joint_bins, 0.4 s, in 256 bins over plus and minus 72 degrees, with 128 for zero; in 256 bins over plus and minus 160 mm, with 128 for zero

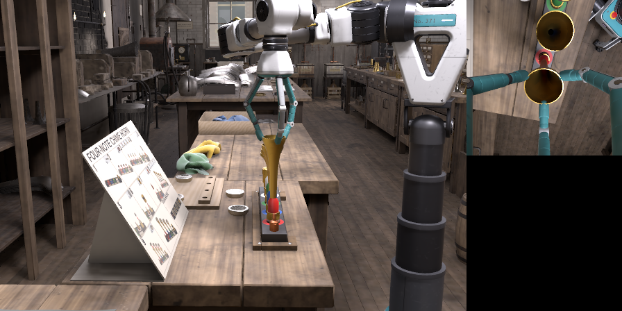R joints 74 61 -69 121 87 -100 -41, 501 -283 247, 0 0 -100, -16 99 0, 49, tips 0 -31 198, 26 15 199, -27 15 199. Torso joints 485. Base. Camera 1609 207 471, -86 -47 -22, -48 88 -1

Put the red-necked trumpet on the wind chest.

125 128 131 129 127 127 217 50 128 128 128 128 128 128 128 128 128 128 128 128 128
